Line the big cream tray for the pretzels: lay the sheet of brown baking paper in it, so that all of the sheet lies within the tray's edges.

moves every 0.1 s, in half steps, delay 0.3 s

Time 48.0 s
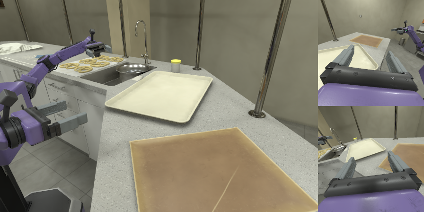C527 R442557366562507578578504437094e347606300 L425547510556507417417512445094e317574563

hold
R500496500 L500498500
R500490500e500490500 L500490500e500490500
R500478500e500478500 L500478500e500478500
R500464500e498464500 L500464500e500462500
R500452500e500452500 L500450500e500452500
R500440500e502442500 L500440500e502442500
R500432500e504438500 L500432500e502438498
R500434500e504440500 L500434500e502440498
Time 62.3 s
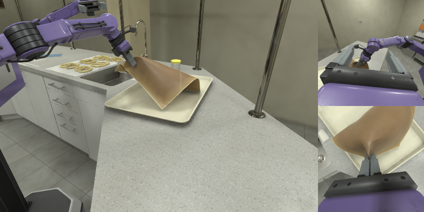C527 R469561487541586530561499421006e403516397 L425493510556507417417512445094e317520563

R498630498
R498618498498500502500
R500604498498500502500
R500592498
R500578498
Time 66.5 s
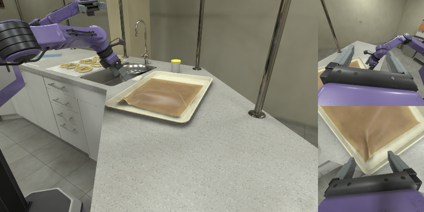C527 R456570475538588528561499421094e407514381 L425493510556507417417512445094e317520563

hold
hold
hold
hold
hold
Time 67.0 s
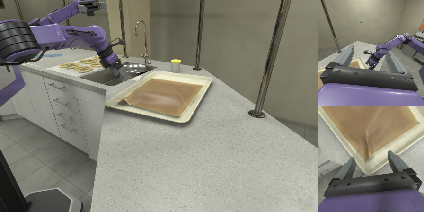C527 R456570475538588528561499421094e407514381 L425493510556507417417512445094e317520563

done
